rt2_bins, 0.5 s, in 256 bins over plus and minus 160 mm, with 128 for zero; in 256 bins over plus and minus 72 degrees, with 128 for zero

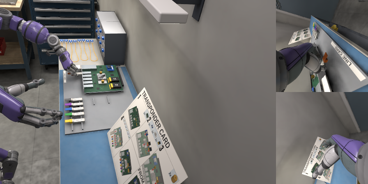R 421 -356 414, 86 43 -27, 35 -89 -30, 96, tips 15 -12 123, 21 106 124, 4 106 125, -13 107 122. L 511 316 40, 64 1 -77, 0 100 2, 5, tips 15 -33 124, 15 -61 126, 6 -45 63, -10 -43 56. Base. Camera 487 -845 815, 28 74 -61, 96 -27 11

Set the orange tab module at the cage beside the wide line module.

0 128 128 128 128 128 128 0 128 128 128 128 128 128 128 128 128 128 128 128 139 128 128 128 128 128 255 128 128 128 128 128 128 128 128 128 128 128 128 128 128 128
